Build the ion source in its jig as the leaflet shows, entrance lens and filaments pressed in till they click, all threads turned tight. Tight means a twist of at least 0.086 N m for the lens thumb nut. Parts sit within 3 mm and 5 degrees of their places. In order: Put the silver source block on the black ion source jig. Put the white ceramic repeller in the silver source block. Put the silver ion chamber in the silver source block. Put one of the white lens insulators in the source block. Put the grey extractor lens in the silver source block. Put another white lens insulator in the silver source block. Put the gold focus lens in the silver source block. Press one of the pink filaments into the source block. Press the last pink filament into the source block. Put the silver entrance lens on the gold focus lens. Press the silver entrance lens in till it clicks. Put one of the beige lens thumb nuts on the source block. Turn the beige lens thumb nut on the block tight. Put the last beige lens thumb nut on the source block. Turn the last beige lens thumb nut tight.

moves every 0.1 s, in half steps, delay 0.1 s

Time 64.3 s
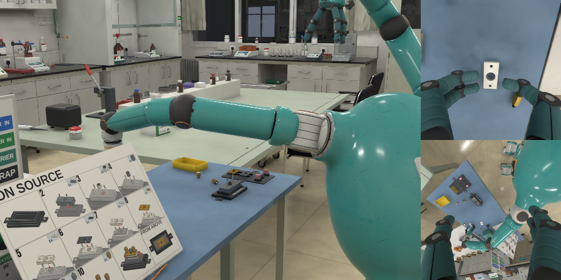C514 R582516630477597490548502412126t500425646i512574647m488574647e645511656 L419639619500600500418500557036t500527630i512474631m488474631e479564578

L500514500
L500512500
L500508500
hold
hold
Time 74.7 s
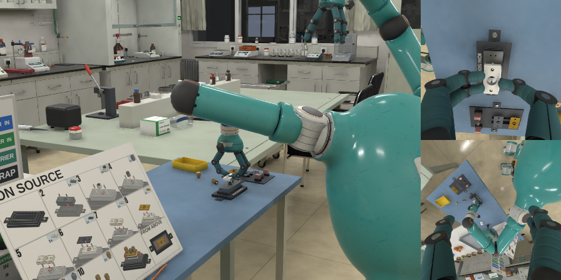C514 R582516630477597490548502412126t500425646i512574647m488574647e645511656 L512628632502600497414503551020t500520629i512483631m488483630e481552567

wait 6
L500502502500500498500
L500504500
L500504500
L500504500
L500504500
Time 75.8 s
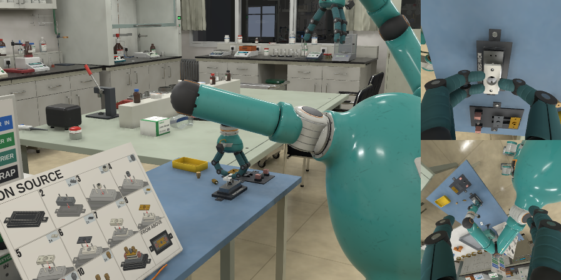C514 R582516630477597490548502412126t500425646i512574647m488574647e645511656 L512628632503600498414504551020t500520629i512483631m488483630e481552567

L500500500
hold
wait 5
L500500500500500498500
L498500502503500497500
L500502502
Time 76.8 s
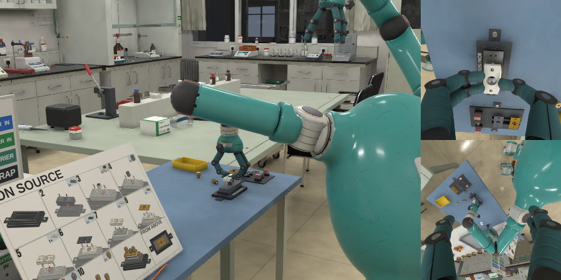C514 R582516630477597490548502412126t500425646i512574647m488574647e645511656 L512628632503600498414504551020t500520629i512483631m488483630e481552567

hold
L500504500
L500500500
hold
hold
hold
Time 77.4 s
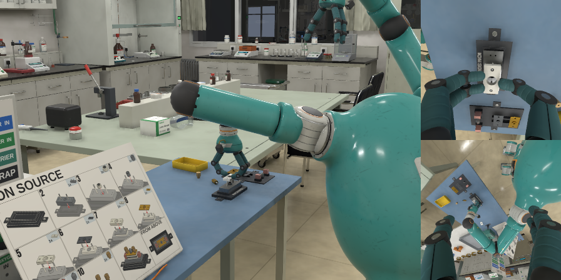C514 R582516630477597490548502412126t500425646i512574647m488574647e645511656 L512629632504600499414504551020t500520629i512483631m488483630e481552566

hold
hold
hold
hold
L502502500
hold
L500500500t500495499i500504499
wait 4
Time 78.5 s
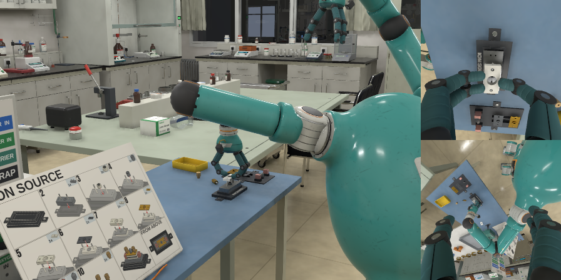C514 R582516630477597490548502412126t500425646i512574647m488574647e645511656 L512628632504600499414504551020t500520630i512483631m488483630e481552566

hold
L502500500
L502498500
hold
L502498500t500494497
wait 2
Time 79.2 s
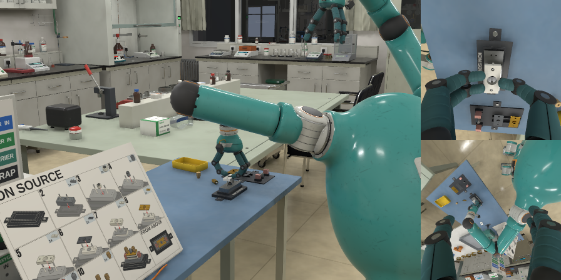C514 R582516630477597490548502412126t500425646i512574647m488574647e645511656 L512628632504600499414504551020t500520630i512484631m488484630e481552566

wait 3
L502498500502500502500
L502500500505500505500
L502500500507500508500
hold
L502502500
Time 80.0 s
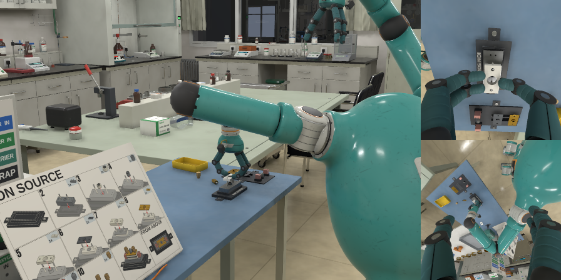C514 R582516630477597490548502412126t500425646i512574647m488574647e645511656 L512628632500600502414499551020t500520630i512484631m488484630e481552565

hold
L502506500
L500500500
hold
hold
hold
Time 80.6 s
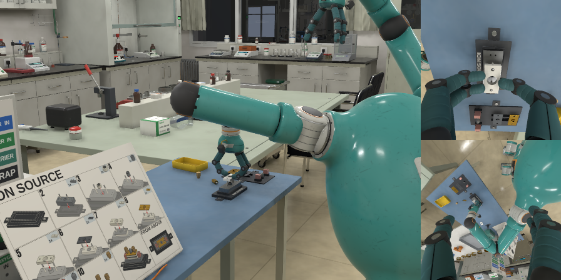C514 R582516630477597490548502412126t500425646i512574647m488574647e645511656 L512628632500600502414499551020t500520630i512484631m488484630e481552565

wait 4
L500500500500500498500
L500502500
Lt500493496i500503499
L502504500
L502506500
L500500500
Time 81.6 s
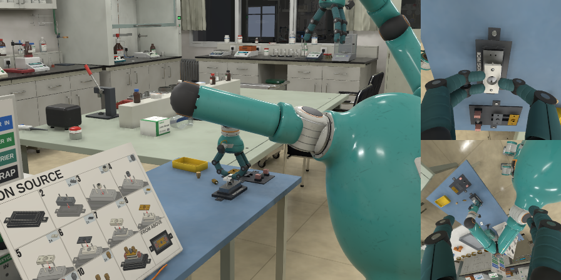C514 R582516630477597490548502412126t500425646i512574647m488574647e645511656 L512628632501600502414500550020t500520630i512483631m488483630e481552565

hold
hold
hold
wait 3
L500500500499500496500
L500500500497500493500
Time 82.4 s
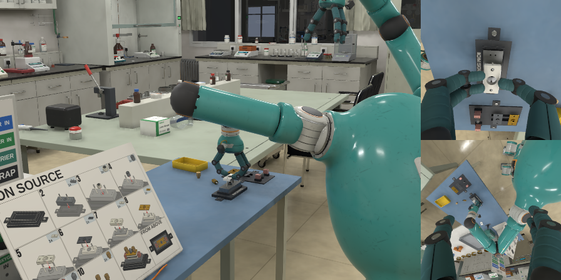C514 R582516630477597490548502412126t500425646i512574647m488574647e645511656 L512628632501600502414500551020t500520630i512483631m488483631e481552565

L500502500
L500504500
L500508500
L500500500
hold
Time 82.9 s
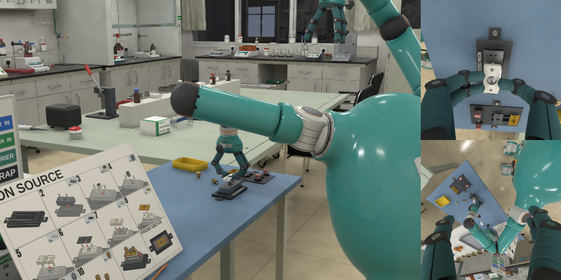C514 R582516630477597490548502412126t500425646i512574647m488574647e645511656 L512628632504600501414503551020t500520629i512483631m488483631e481552565

hold
hold
hold
hold
L502496500
L502494500
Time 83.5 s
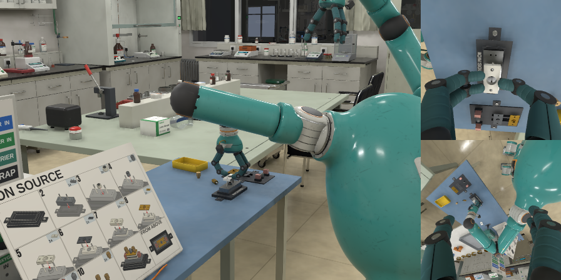C514 R582516630477597490548502412126t500425646i512574647m488574647e645511656 L512628632504600501414503550020t500520630i512483631m488483631e481552565

hold
hold
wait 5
L502500500498500500500
hold
L502502500498500500500
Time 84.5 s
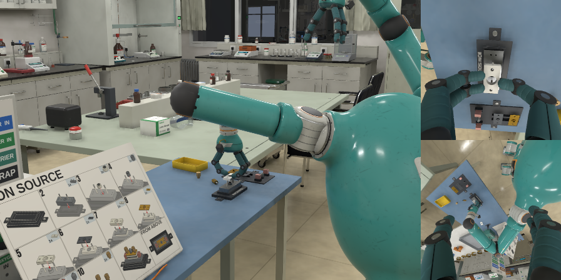C514 R582516630477597490548502412126t500425646i512574647m488574647e645511656 L512628632504600500414504550020t500520630i512483631m488483631e481552565

hold
L500500500
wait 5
L502500500
L502500500498500500500
hold
hold
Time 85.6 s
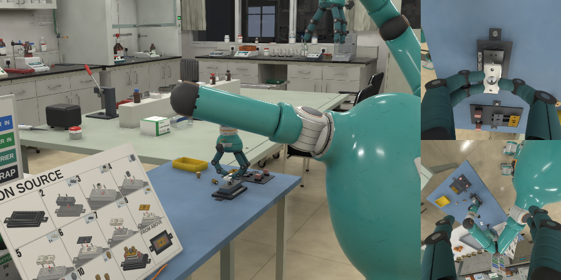C514 R582516630477597490548502412126t500425646i512574647m488574647e645511656 L512628632504600499414504550020t500520630i512483631m488483631e481552566

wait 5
L500500500498500500500
hold
L500502500498500500500
hold
L500504500
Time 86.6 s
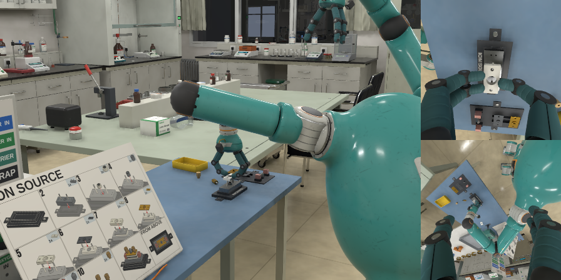C514 R582516630477597490548502412126t500425646i512574647m488574647e645511656 L512628632505600498414505550020t500520630i512483631m488483631e481552567

hold
L500506500
L500500500
hold
hold
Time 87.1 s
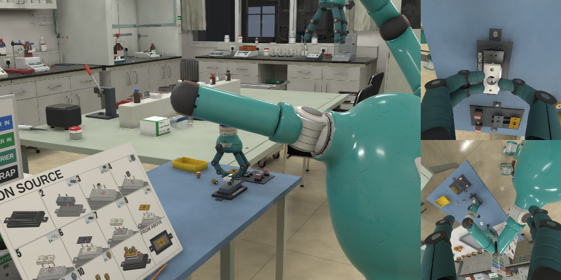C514 R582516630477597490548502412126t500425646i512574647m488574647e645511656 L512628632505600497414505550020t500520629i512483631m488483631e481552567

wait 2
Lt500495497
L498500500498500500500
L498500500497500497500
L498502500
hold
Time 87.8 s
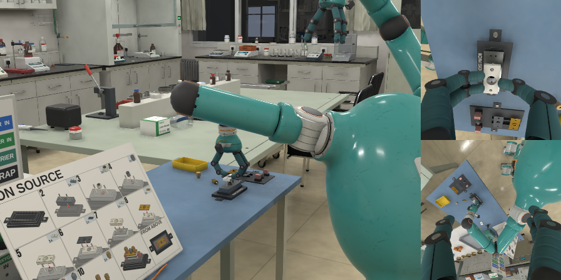C514 R582516630477597490548502412126t500425646i512574647m488574647e645511656 L511629632506600496414507550020t500520629i512483631m488483631e481552567

L500504500
L500508500
L500510500
L500512500
L500512500
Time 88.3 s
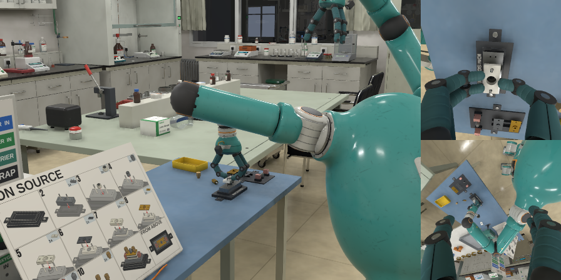C514 R582516630477597490548502412126t500425646i512574647m488574647e645511656 L511630632506600496414507550020t500520629i512483631m488483631e481553568

L500512500
L500510500
L500508500
hold
L500504500
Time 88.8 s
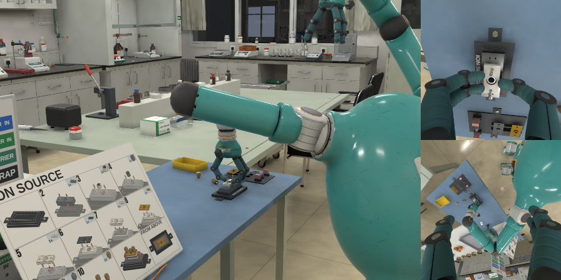C514 R582516630477597490548502412126t500425646i512574647m488574647e645511656 L511633632506600496414507550020t500520629i512483631m488483631e480553568

hold
L500502500
L500502500
hold
hold
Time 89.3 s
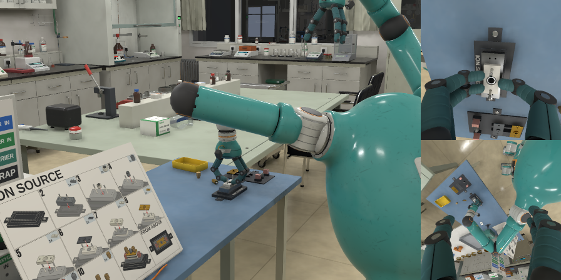C514 R582516630477597490548502412126t500425646i512574647m488574647e645511656 L511633632506600496414507550020t500520629i512483631m488483631e480553569

Lt500498499i500502499m500503499
Lt500499500i500501500m500501500
Lt500502500i500498500m500498500
Lt500503500i500497500m500497500
Lt500505500i500495500m500495500
Lt500506500i500492500m500493500
hold
Li500496499
hold
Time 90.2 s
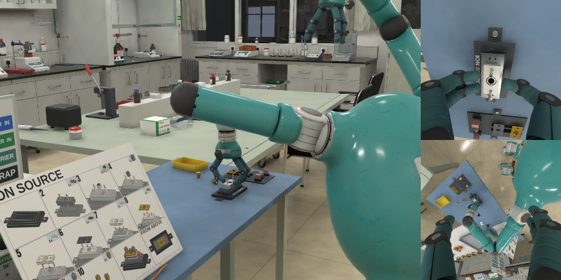C514 R582516630477597490548502412126t500425646i512574647m488574647e645511656 L511634632506600496414507550034t500526629i512475631m488476631e480553569

hold
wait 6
L500490500
L500476500
L502456500
L502438502
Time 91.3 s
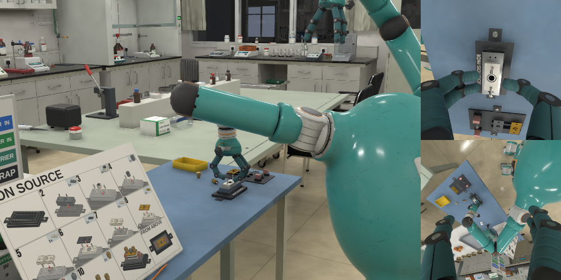C514 R582516630477597490548502412126t500425646i512574647m488574647e645511656 L511629632506600496414507550035t500527629i512474630m488475631e481553567

L508438520
L521456554500500502500
L532474581
L535490592502500502500e520478598
L535498592503500503500e526482598
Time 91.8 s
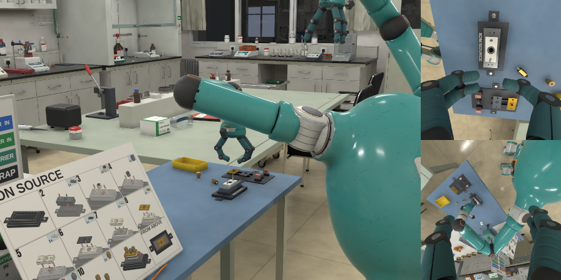C514 R582516630477597490548502412126t500425646i512574647m488574647e645511656 L517618647505600496414506550035t500527629i512474630m488475631e483548582

L535500592e531486595
L536504590502500502500
L536514590502500502500
L531528574503500503500
L520542549
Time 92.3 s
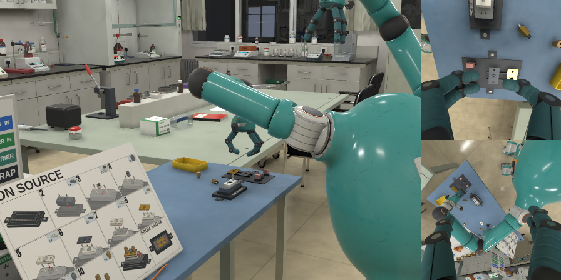C514 R582516630477597490548502412126t500425646i512574647m488574647e645511656 L526621670502600497414503551035t500527629i512474630m488475631e492548606

L511546527
L504540511
L500526502
hold
L500502500
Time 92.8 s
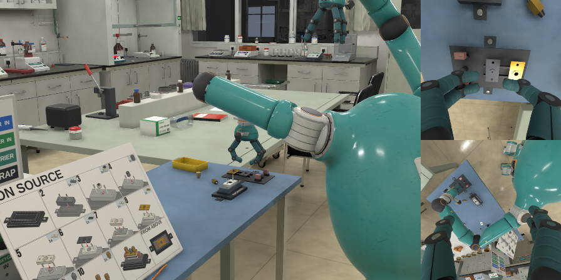C514 R582516630477597490548502412126t500425646i512574647m488574647e645511656 L528630674502600498414503550035t500527629i512474630m488475631e493551611

hold
L500500500
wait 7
L498512500502500502500
L498526500
L498534500502502502500
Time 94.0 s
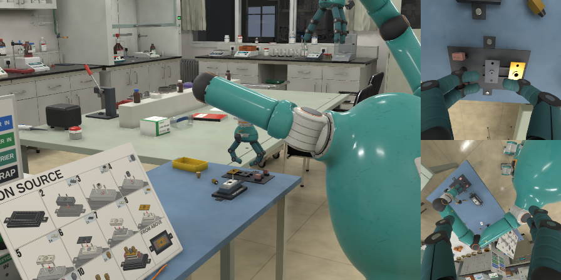C514 R582516630477597490548502412126t500425646i512574647m488574647e645511656 L527632674501600499414501551035t500527629i512474630m488475631e493552611

L498534500502502502500
L500528500502500502500
L500520500
L500516500
L500512500
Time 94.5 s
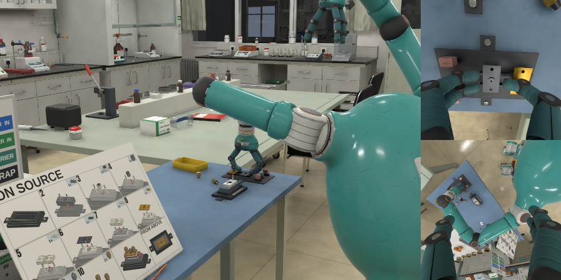C514 R582516630477597490548502412126t500425646i512574647m488574647e645511656 L527639674499600500414500551035t500527629i512474630m488475631e493555613

hold
L500502500
hold
Lt500499501
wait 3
Lt500495500i500505500m500505500
hold
Li500505500m500505500
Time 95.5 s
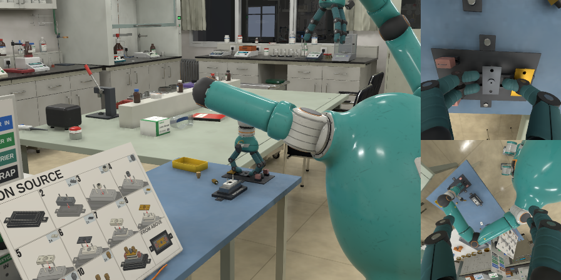C514 R582516630477597490548502412126t500425646i512574647m488574647e645511656 L527639674499600500414499551034t500526630i512475630m488475631e493555613

Lt500497500i500499500m500500499
Lt500498500
Lt500498500
Lt500501499i500503499m500503499
Lt500499498i500506498m500506498
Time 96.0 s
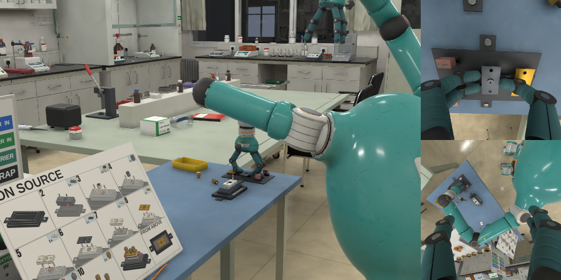C514 R582516630477597490548502412126t500425646i512574647m488574647e645511656 L527640674499600500414499551027t500521629i512476631m488476631e493555613

Lt500496497i500508497m500508497
Li500508497m500508497
Lt500495498
hold
Lm500508498
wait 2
L496482501
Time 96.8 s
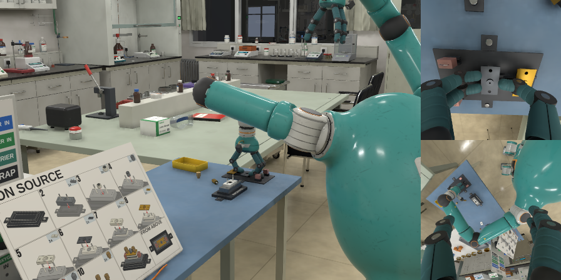C514 R582516630477597490548502412126t500425646i512574647m488574647e645511656 L528640674500600500414500551025t500520628i512478630m488478631e493555613

L493464496e499478487
L487456475t500494497i500507498m500508497
L479460444
L470464420
L467468409
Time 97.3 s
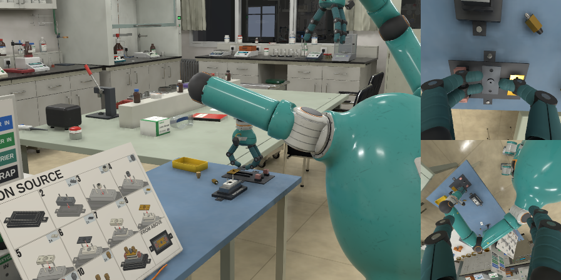C514 R582516630477597490548502412126t500425646i512574647m488574647e645511656 L523630663499600500414499551024t500521629i512480630m488480631e488550601

L465472405
L464472402
L465476405
L468482413
L474492431498500498500
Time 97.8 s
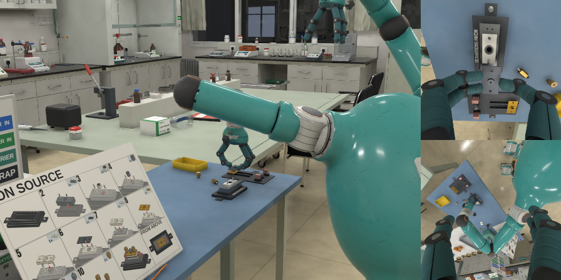C514 R582516630477597490548502412126t500425646i512574647m488574647e645511656 L514623638499600501414499551024t500521629i512480630m488480631e481551572

L482504453
L491516476
L496522491
L500516498
hold
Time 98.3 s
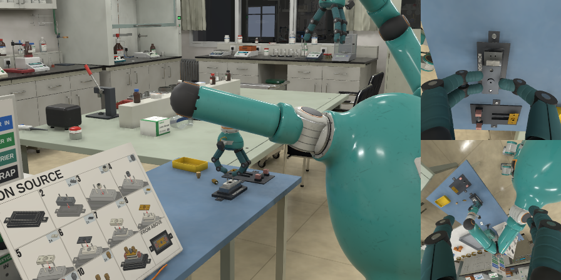C514 R582516630477597490548502412126t500425646i512574647m488574647e645511656 L511627631500600500414500551024t500521629i512480630m488480631e481553565

hold
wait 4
L497508503
L496514507500498500500
L497514505
L500510502
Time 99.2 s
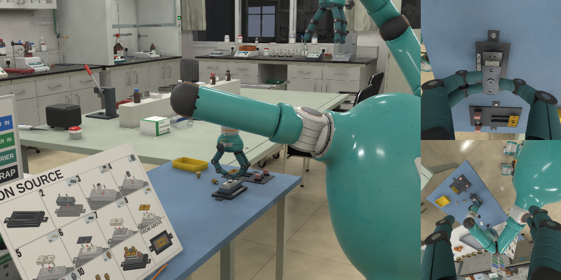C514 R582516630477597490548502412126t500425646i512574647m488574647e645511656 L511628632500600500414500551024t500521629i512480631m488480631e481553566

hold
Lt500492495i500505498
hold
hold
hold
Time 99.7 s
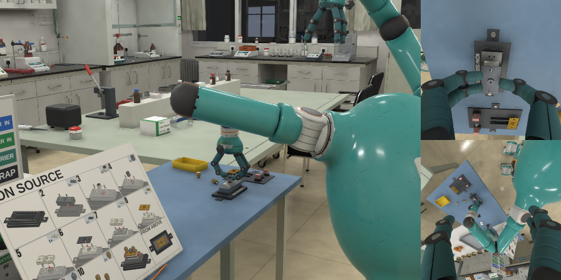C514 R582516630477597490548502412126t500425646i512574647m488574647e645511656 L511629632500600500414500550024t500521629i512480631m488480631e481553566

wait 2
L500500500
L500500500498500502500
L500502500
L500504500
hold
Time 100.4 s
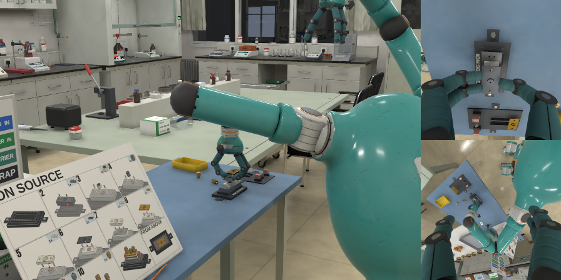C514 R582516630477597490548502412126t500425646i512574647m488574647e645511656 L511630632500600499414500550024t500521629i512480631m488480631e481553567

L500504500
L500506500
L500500500
hold
hold
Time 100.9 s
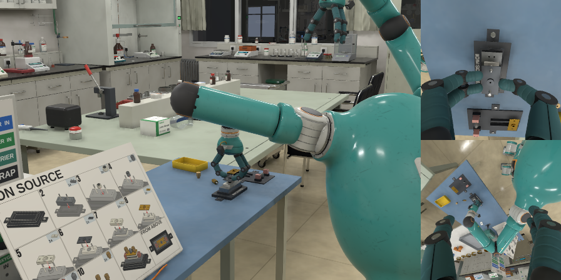C514 R582516630477597490548502412126t500425646i512574647m488574647e645511656 L511630632500600499414500550024t500521628i512480631m488480631e481553567

hold
hold
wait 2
L498500500497500497500
L498500498495500497500
L500502498495500497500
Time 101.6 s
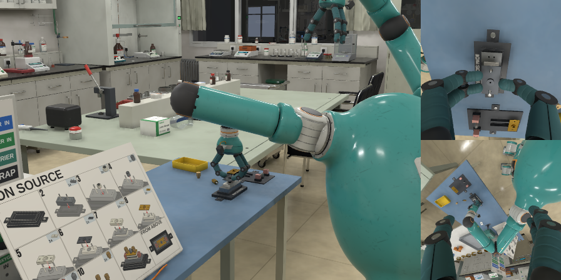C514 R582516630477597490548502412126t500425646i512574647m488574647e645511656 L511630632501600497414503550024t500521628i512480631m488480631e481553568

L500502500
L500506500
L500510500
L500510500
L500508500
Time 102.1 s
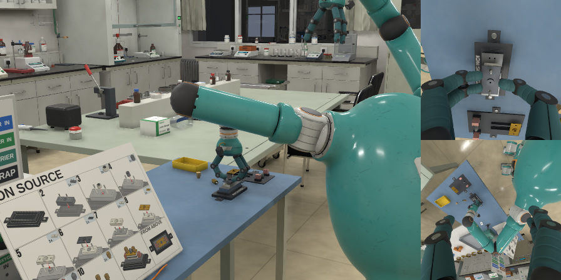C514 R582516630477597490548502412126t500425646i512574647m488574647e645511656 L511632632502600495414504550024t500521628i512480631m488480631e480553569

L500506500
L500506500
hold
L500502500
hold
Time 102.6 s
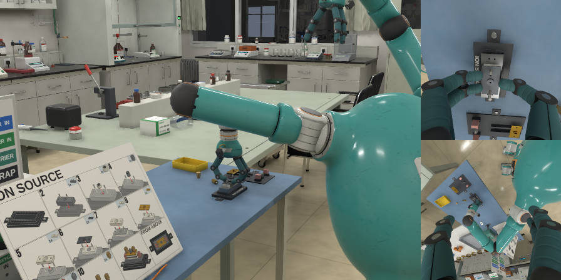C514 R582516630477597490548502412126t500425646i512574647m488574647e645511656 L511633632502600496414504550024t500521628i512480631m488480631e480554569

hold
Lt500496498i500503499m500504498
Lt500499500i500501500m500501500
Lt500501500i500499500m500499500
Lt500503500i500497500m500497500
Lt500505500i500495500m500495500
Lt500505500i500495500m500495500
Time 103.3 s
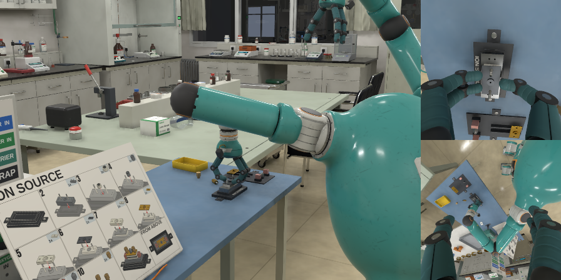C514 R582516630477597490548502412126t500425646i512574647m488574647e645511656 L511633632502600496414504550028t500523629i512478631m488478631e480554569

hold
Lt500502501
hold
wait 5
L500492500
L500476500
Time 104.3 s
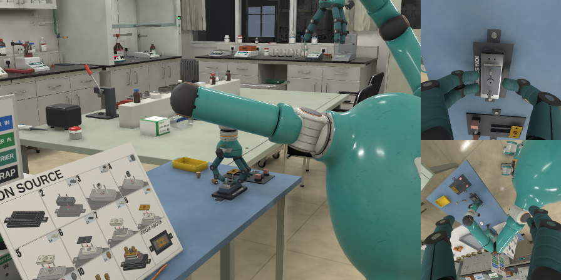C514 R582516630477597490548502412126t500425646i512574647m488574647e645511656 L511632632502600496414504550036t500527630i512474631m488474631e480553569

L498456500500502500500
L493436496500506500500
L474436486502508500500
L442458467502512500500
L418480452500514500500
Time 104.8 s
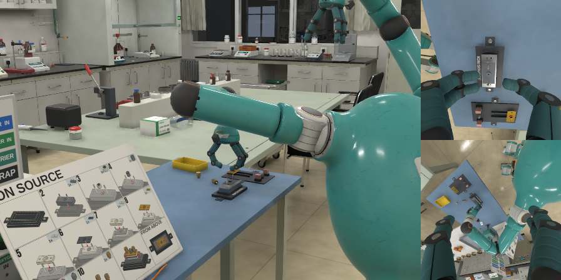C514 R582516630477597490548502412126t500425646i512574647m488574647e645511656 L505619629501600497417503555036t500527630i512474631m488474631e481553560

L411494448500514500500
L409500448502514502500
L409500450502514502500
L409500450500514502500e511520447
L407500447500514502500e512520454
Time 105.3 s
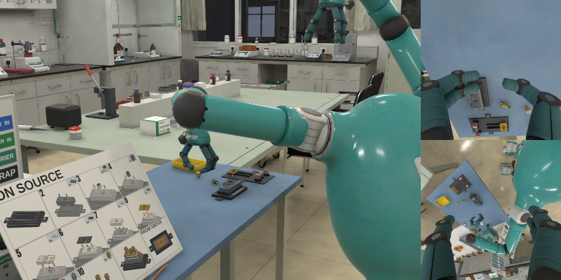C514 R582516630477597490548502412126t500425646i512574647m488574647e645511656 L480618615501600498425502566036t500527630i512474631m488474631e484557542

L409500448502514500500
L409502448502514500500
L409500450502516502500
L411500450500516502500
L411504448500514502500e504506489
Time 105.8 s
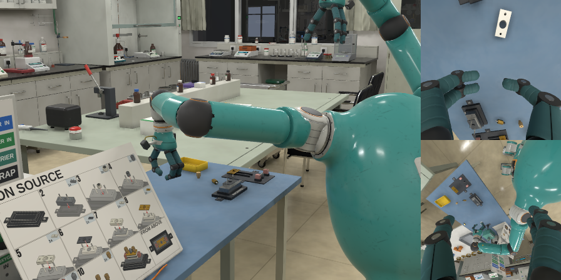C514 R582516630477597490548502412126t500425646i512574647m488574647e645511656 L456618601501600499434501576036t500527630i512474631m488474631e487558534

L413514450502514502500e501506496
L423530457502514500500e497504503
L449548471500512500500e496502507
L473554484500510502500
L489548494
